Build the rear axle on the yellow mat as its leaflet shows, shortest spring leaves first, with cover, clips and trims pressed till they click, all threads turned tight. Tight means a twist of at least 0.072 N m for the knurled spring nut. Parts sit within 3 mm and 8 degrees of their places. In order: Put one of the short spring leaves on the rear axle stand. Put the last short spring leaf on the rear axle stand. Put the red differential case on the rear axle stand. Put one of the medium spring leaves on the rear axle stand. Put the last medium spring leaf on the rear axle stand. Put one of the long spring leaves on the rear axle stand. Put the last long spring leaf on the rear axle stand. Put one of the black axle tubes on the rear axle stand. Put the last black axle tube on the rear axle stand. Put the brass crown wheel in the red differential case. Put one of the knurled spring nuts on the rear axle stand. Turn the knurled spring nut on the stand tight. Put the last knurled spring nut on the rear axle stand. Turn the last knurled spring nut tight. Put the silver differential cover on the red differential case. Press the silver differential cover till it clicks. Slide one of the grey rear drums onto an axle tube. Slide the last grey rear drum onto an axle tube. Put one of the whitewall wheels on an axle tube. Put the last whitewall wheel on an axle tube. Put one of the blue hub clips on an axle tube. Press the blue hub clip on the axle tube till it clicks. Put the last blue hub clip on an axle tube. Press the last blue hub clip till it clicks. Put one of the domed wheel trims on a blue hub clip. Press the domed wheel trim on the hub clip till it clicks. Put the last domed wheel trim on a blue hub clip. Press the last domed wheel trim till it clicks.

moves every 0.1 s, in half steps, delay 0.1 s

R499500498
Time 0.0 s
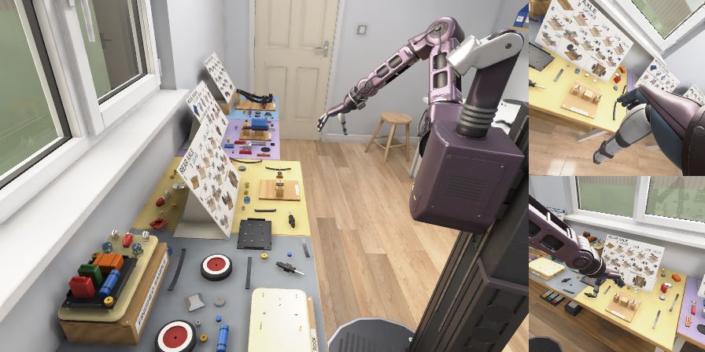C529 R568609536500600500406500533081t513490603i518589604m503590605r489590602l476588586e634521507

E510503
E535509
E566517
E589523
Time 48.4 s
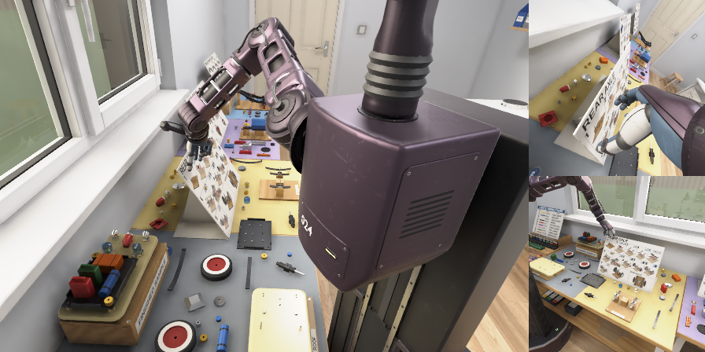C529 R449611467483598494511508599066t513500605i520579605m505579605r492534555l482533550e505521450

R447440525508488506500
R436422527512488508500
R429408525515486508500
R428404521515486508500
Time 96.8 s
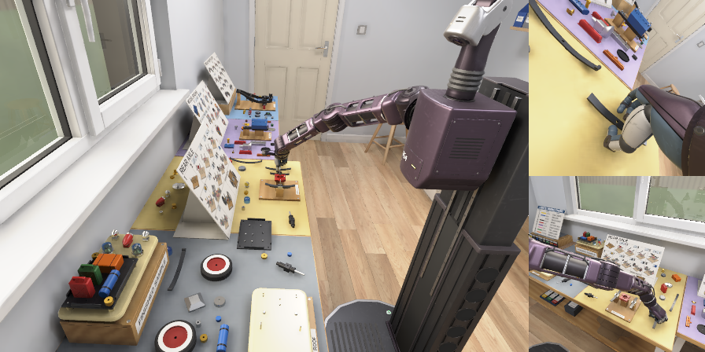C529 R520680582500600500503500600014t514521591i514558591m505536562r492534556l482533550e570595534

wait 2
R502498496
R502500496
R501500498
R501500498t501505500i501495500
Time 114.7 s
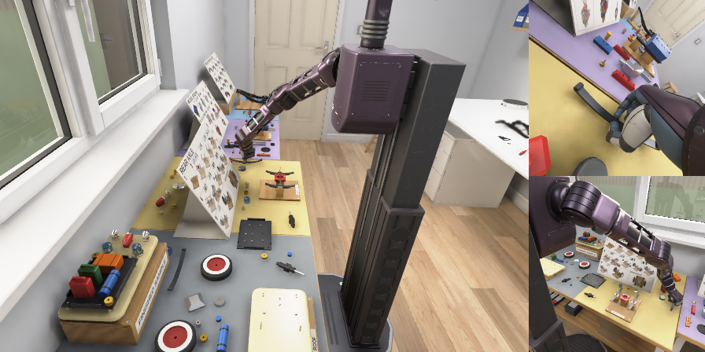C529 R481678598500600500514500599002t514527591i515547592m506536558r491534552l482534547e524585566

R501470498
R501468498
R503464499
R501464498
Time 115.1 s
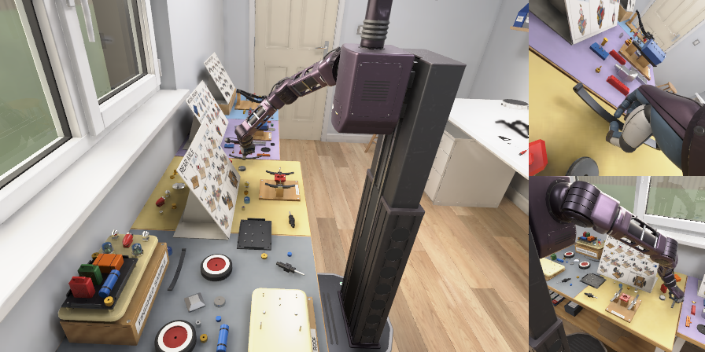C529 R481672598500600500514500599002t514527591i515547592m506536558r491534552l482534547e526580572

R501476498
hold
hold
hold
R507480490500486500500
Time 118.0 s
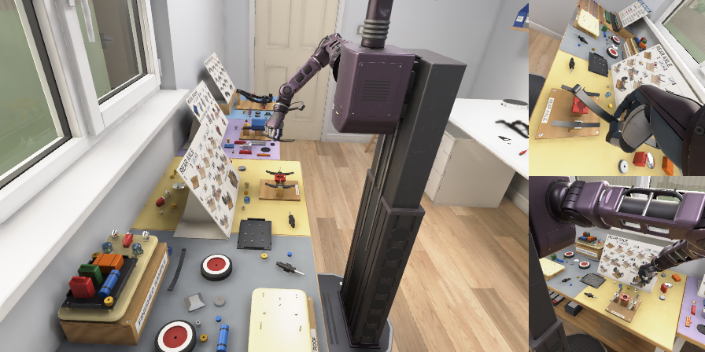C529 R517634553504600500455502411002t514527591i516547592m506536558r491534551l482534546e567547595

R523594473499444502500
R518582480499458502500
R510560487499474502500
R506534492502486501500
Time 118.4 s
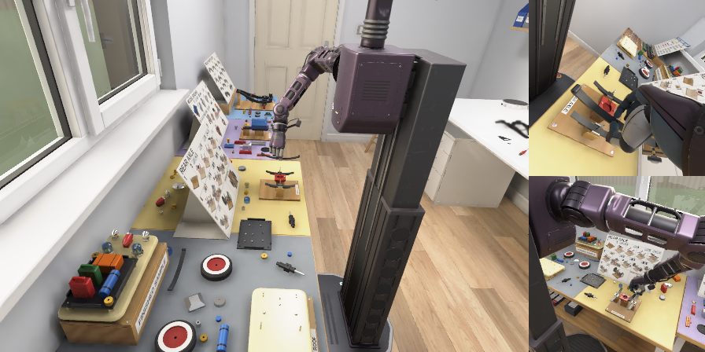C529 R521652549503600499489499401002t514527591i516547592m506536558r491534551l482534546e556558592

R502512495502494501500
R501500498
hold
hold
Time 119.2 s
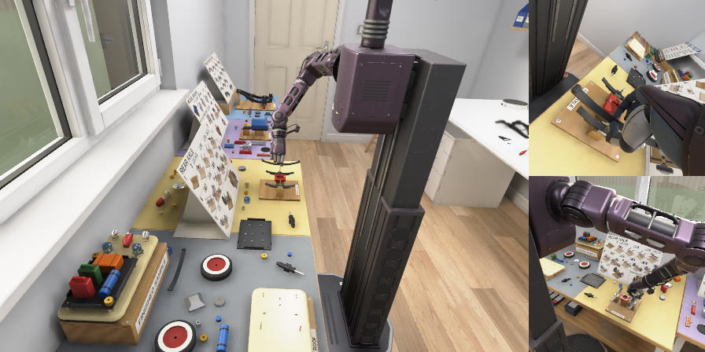C529 R522655548504600501492501400002t514527591i516547592m506536557r491534551l482534546e555560592

R501510498
R499510497
R499510497
R501510498
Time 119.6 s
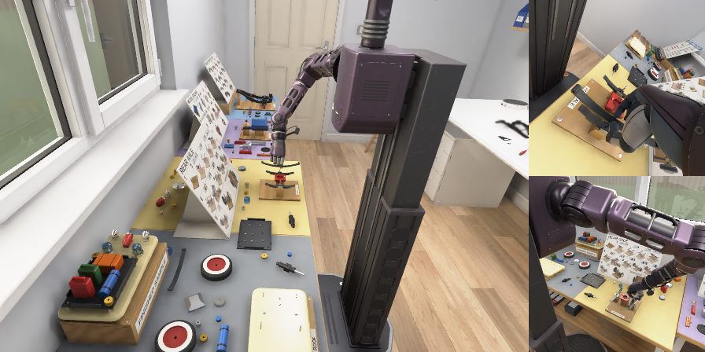C529 R522658548504600501492501400002t514527591i516547592m506536557r491534551l482534546e554562591

R500512500
R500512500
R501494498
hold
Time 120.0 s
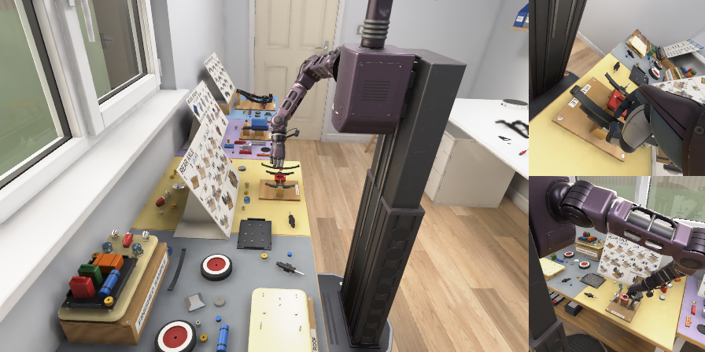C529 R522660548504600501492501400002t514527591i516547592m506536558r491534551l482534546e554563591

hold
hold
hold
hold
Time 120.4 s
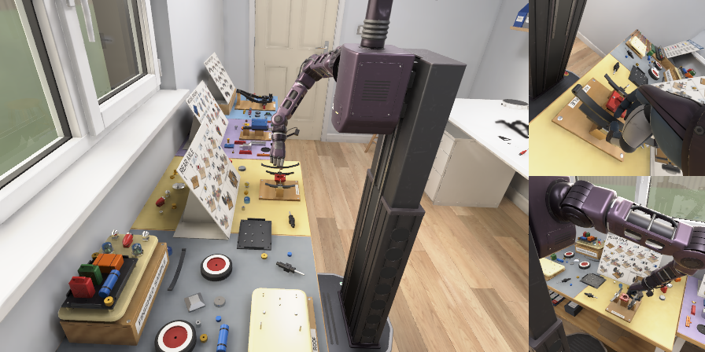C529 R522659548504600501492501400002t514527591i516547592m506536558r491534551l482534546e554562591

hold
R501496498
R499492497
R499490497502502501500
R500490496
R500498496
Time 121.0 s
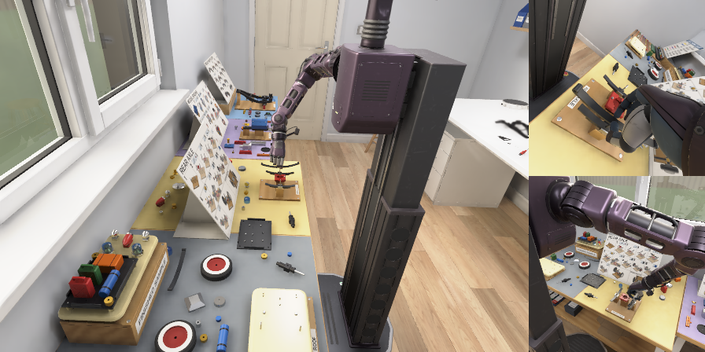C529 R522657548504600502491502400002t514527591i516547592m506536558r491534551l482534546e555561592

R499508497
R501512498
R501510498
R501510498
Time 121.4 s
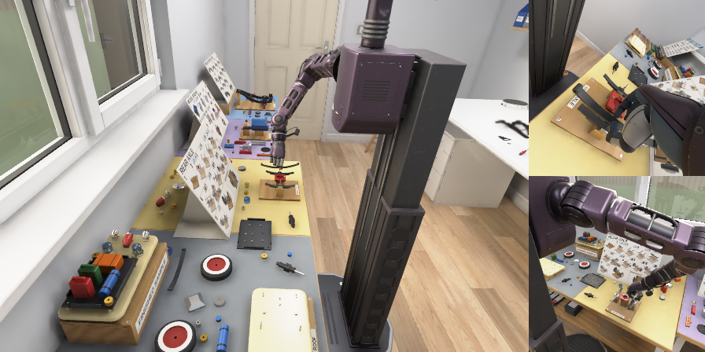C529 R522659548504600502491502400002t514527591i516547592m506536558r491534551l482534546e554563591

R499510497
R499510497
R501510498
R501512498
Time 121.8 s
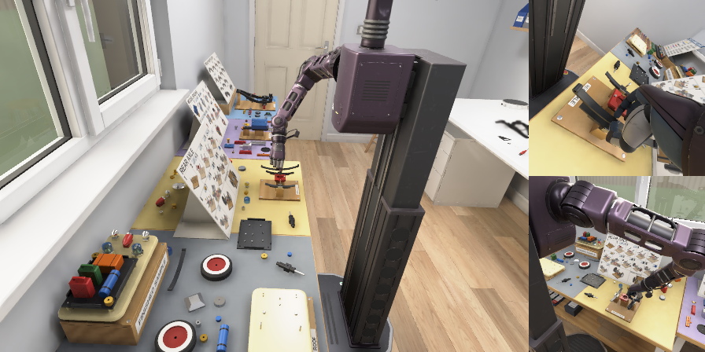C529 R522661548504600501491502400002t514527591i516547592m506536558r491534551l482534546e553564590

R499508497
hold
hold
Rt501503499i500497498
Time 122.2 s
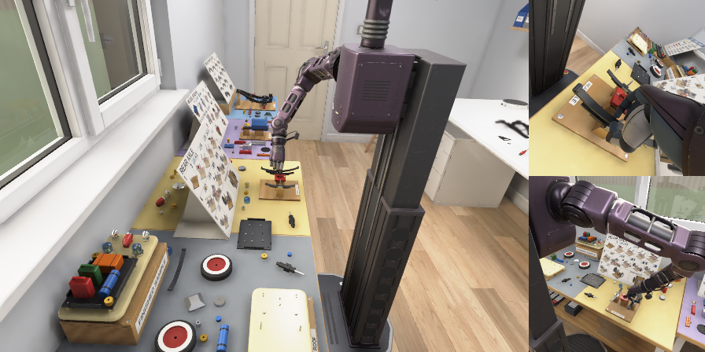C529 R522663548504600501491502400002t514527591i516547592m506536558r491534551l482534546e553565590

R501500498t501501499i500499499
Rt500499500i500501500
Rt499498500i500503500
Rt499495500i499506500
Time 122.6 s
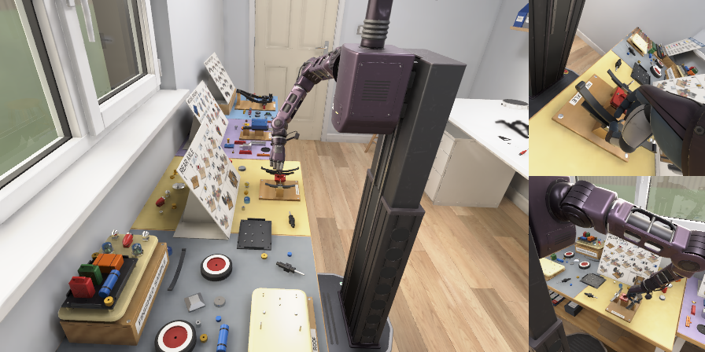C529 R522663548504600502491502400003t515526591i516548592m506536557r491534551l482534546e553565590

Rt500497500i499507500m500500502r500500502l500500501
Rt500499500m500500504l500499502
Rl500499503
Rt500501500r500500502
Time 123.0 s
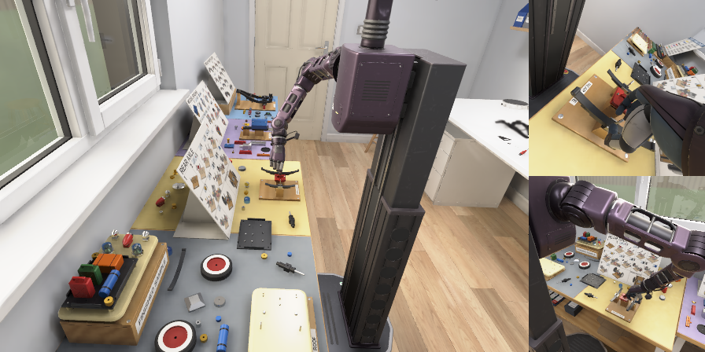C529 R522663548504600502491502400009t514523591i515555592m506536561r491534553l482533548e553565590

R500488500m500500501
R498470499r500500502l500500501
R495454498l500500501
R490448498
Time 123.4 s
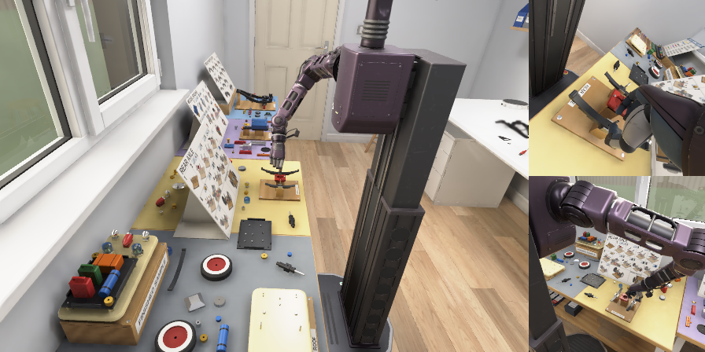C529 R521658548504600502491502400009t514524591i515555592m506536562r491534555l482533549e555562591

R486452498m500501501r500500501
R483462499
R485476500
hold
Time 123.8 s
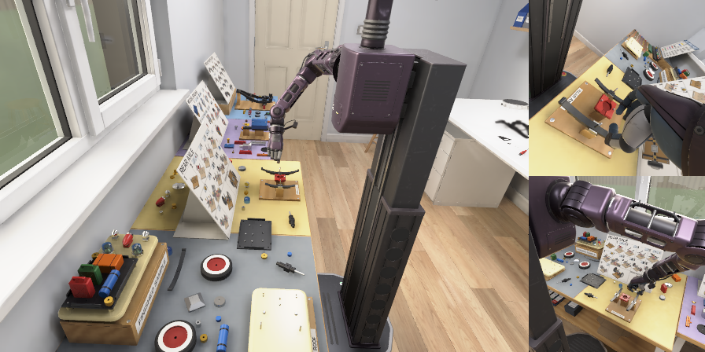C529 R518649548504600502491502400009t514524591i515555592m506537563r491534555l482533550e556558593

hold
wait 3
R500500496
hold
hold
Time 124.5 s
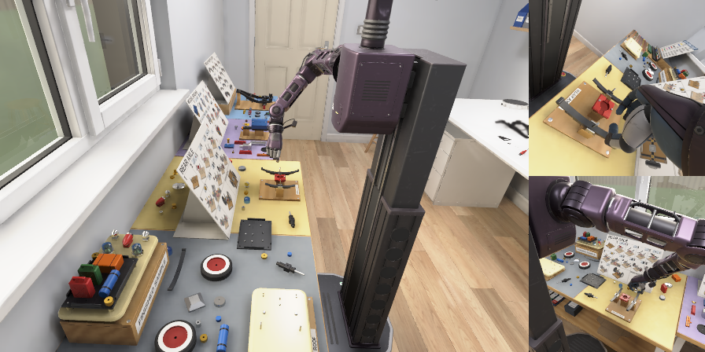C529 R518649548504600502491502400009t514524591i515555592m506537563r491534555l482533550e556558592

hold
B500504500
B500514500
B500527500
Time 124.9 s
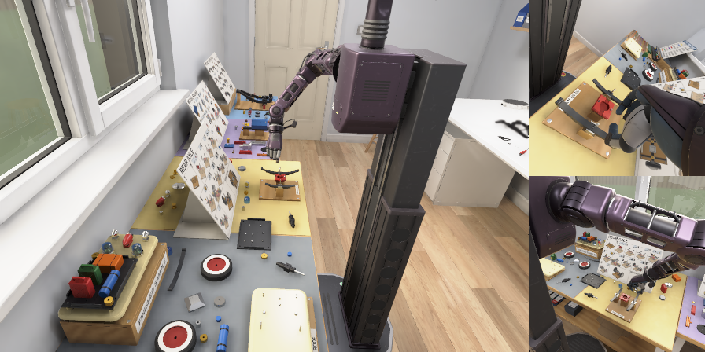C529 R518650546504600501491501400009t514524591i515555592m506537563r492534555l482533550e556558590

B501540500
B501550500
B501558500
B501561500
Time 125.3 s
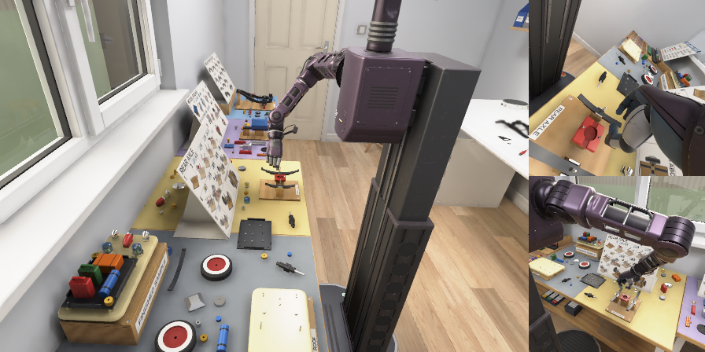C529 R517649525504600502491502400009t514524591i515555592m506537563r491534555l482533550e555558570

B501562500
R500500500 B501558500
B501551500
B500542500
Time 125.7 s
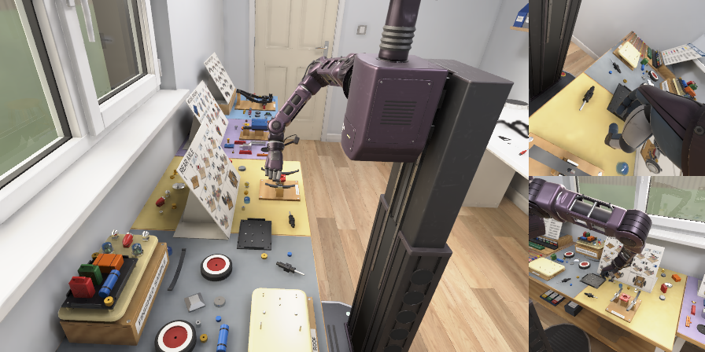C529 R516649500504600502491502400009t514524591i515555592m506537563r492534555l482533550e554558545

B500530500
B500516500
hold
hold
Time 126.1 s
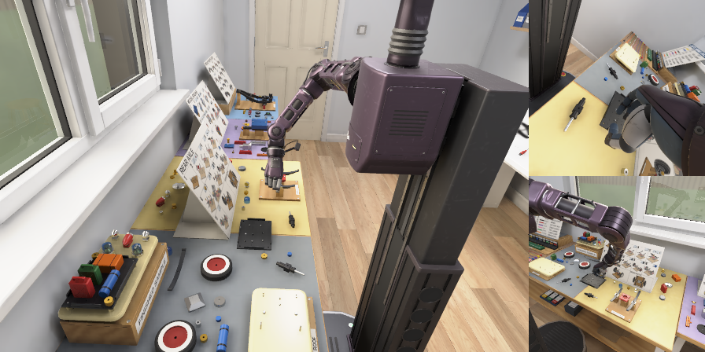C529 R516649491504600502491502400009t514524591i515555592m506537563r491534555l482533550e554558536

hold
hold
hold
hold
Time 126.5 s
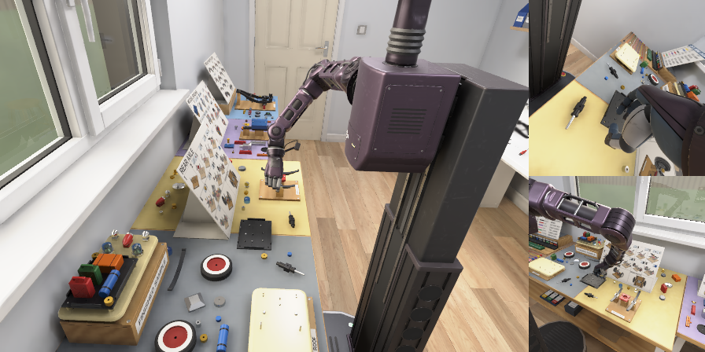C529 R516649492504600502491502400009t514524591i515555592m506537563r491534555l482533550e554558536

hold
hold
R489496475500502500500t499490500i498512499
R477494448499506502500t498487500i498514499
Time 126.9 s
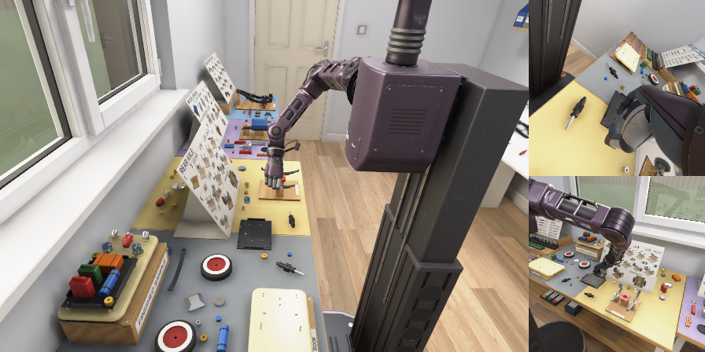C529 R516649490504600501491502400012t514522591i514557592m506537563r491534555l482533550e554558536

R460492423499510502500
R448492406497514501500t499494500
R435492401495518502500i500501500
R426492401495524502500
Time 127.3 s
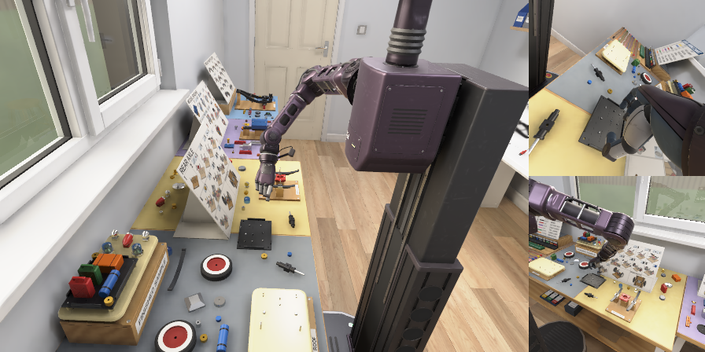C529 R505648473503600499481500402029t512511591i513569591m506537563r491534555l482533550e544565532

R418494404497530501500
R411496411497536501500
R405500420498540499500
R402506425500544500500
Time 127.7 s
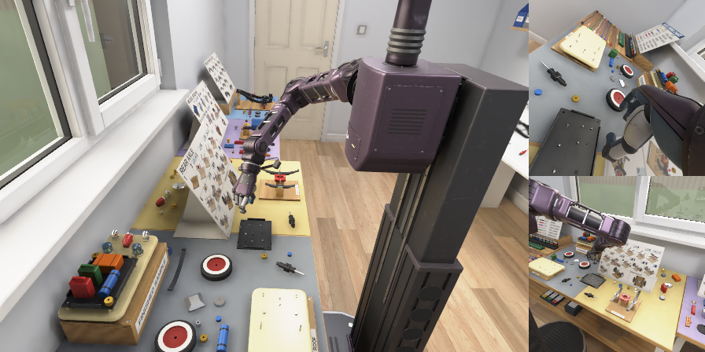C529 R486647454502600497458498409029t512511591i513568591m506537563r492534555l482533550e530573523

R401514427504548502500
R401522427504550502500
R404532426505550502500e454562407
R410542427505552502500e460562394
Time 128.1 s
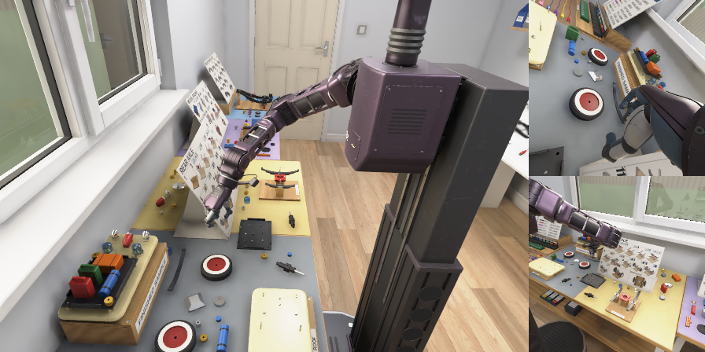C529 R465652438502600498429500429029t512511591i513568591m506537563r492534555l482533550e518585506

R424552431505550502500
R438556439504548502500
R458550457501538503500
R475542473501526503500
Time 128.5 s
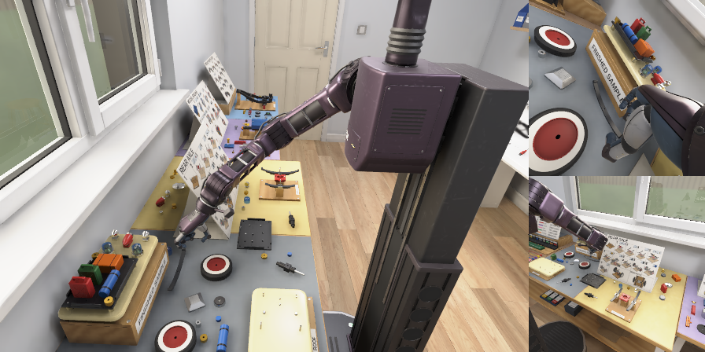C529 R451662425501600499410500456030t512511591i513568591m506537563r491534555l482533550e514596484

R490526489501514503500
R499510497
hold
hold
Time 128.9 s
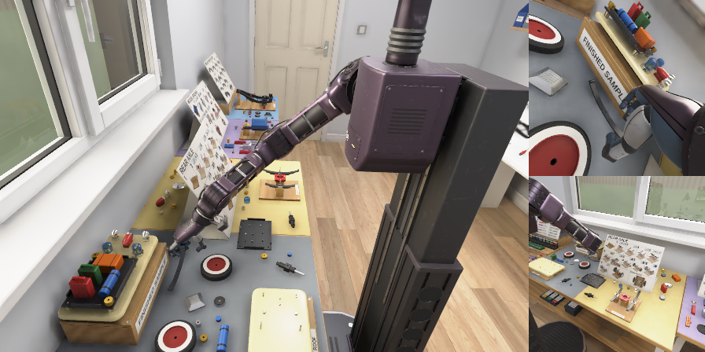C529 R449665424500600499408500461030t512511591i513568591m506537563r491534555l482533550e514598479

hold
hold
hold
R502500501
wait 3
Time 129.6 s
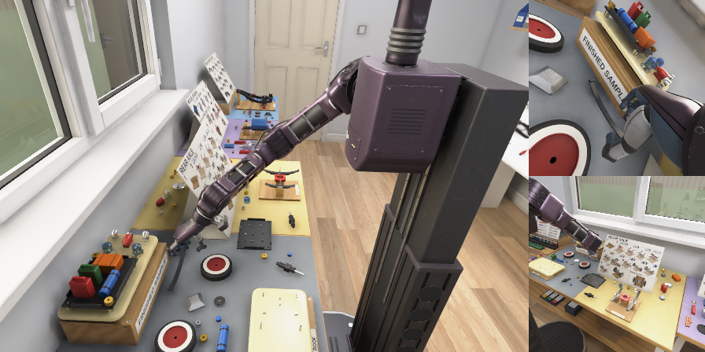C529 R449665424500600499408500461030t512511591i513568591m506537563r491534555l482533550e515598480

R502502510500520500500t501506499i500495500
R501508522503540499500
R502510529503550499500t501505500i500495500
R500512529502552501500i501495500
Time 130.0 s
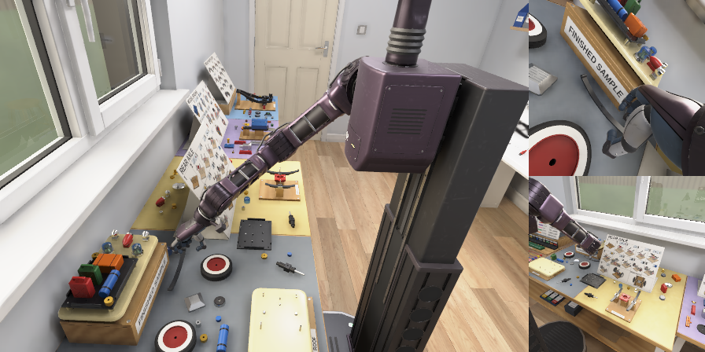C529 R449667428501600500401501484022t513516590i513564591m506537563r491534555l482533550e518602478

R490514526501548503500i501495500
R480516524502542501500t500501500e496506470
R475516517500532500500t500500499m500500499r500500499e486498467
R474514510500520500500t501502500m500499500r500499500
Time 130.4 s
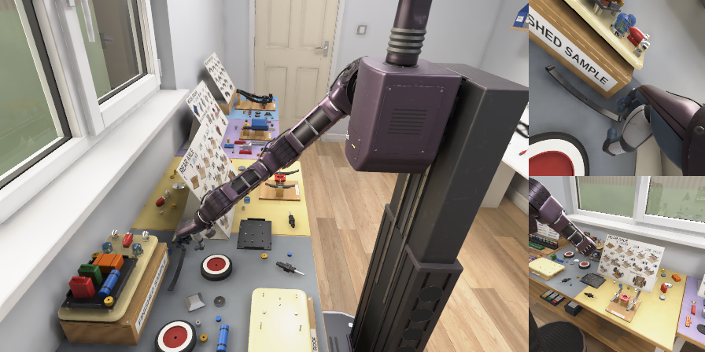C529 R446670434500600500401500514018t513517590i514559591m506537562r492534555l482533550e518603472

R482508505t500501500i500498500m500500499
Rt500502500i500497500m500500498r500500498l501500498
Ri500499500m499500500r500501500l501500500
Rt501502500i500501500m500500501r500500501
R501502498t500501500
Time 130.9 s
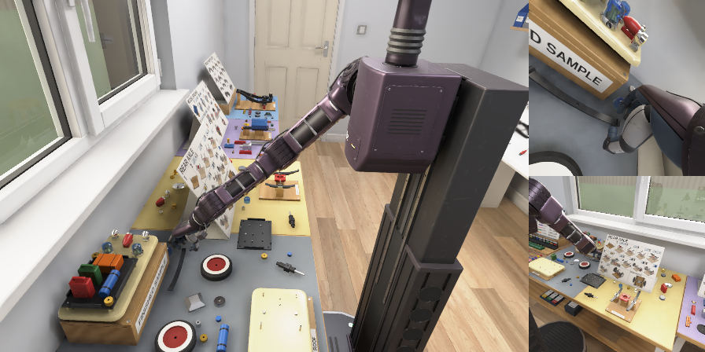C529 R443671435500600500402500518015t514519590i514557591m505537561r492534555l482533549e517603470

R492514499
R484528497
R486530498
R495524498501500503500
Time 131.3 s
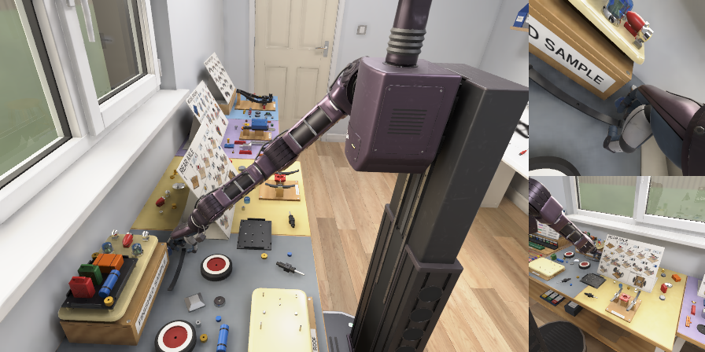C529 R441675434501600500402501518015t514520590i514558591m506537562r492533556l482533550e515602464

R500514500
hold
hold
Rt501505500i501495500
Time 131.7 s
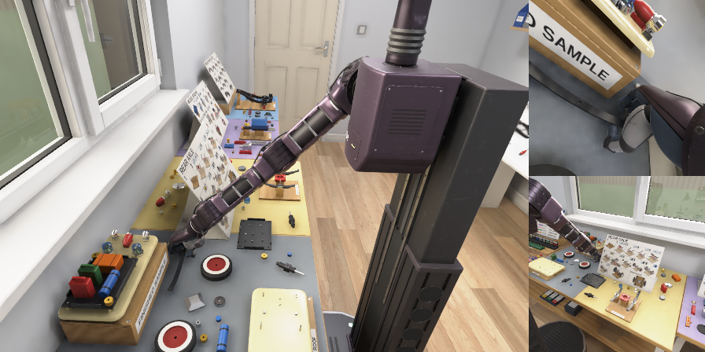C529 R441678435500600500402499518015t514520590i514558591m506537562r492533556l482533550e515602462

hold
Ri500495500
Rt500502500i500495500
Ri500495500
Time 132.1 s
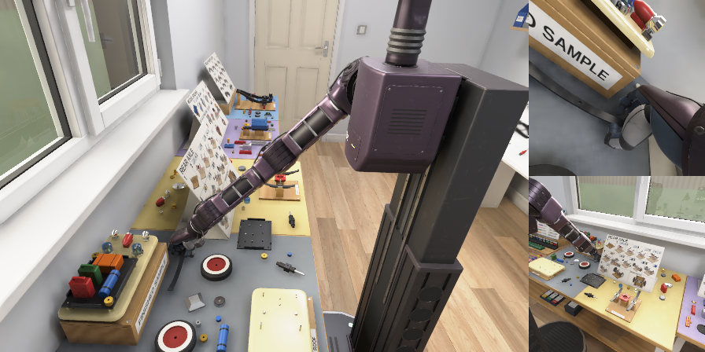C529 R441678435499600500402499518007t515525590i515552591m506537562r492533556l482533550e515602462

Rt500502500i501495500
Rt500503500i501495500
Rt500503500i500495500
Rt500499500i500499500
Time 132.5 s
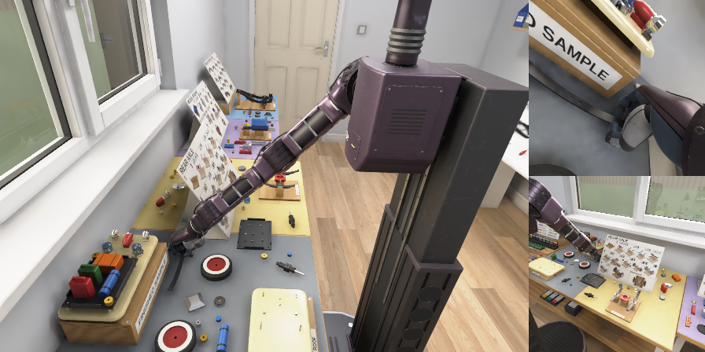C529 R441678435500600500402499518003t514527591i516547592m506537562r492533556l482533550e515602462

Rt500502498i500498498m500500499r500501498l500500499
Rm500500497r500500497l500500498
Rt501504498i501496498
Rm500500497r500500498l500500498
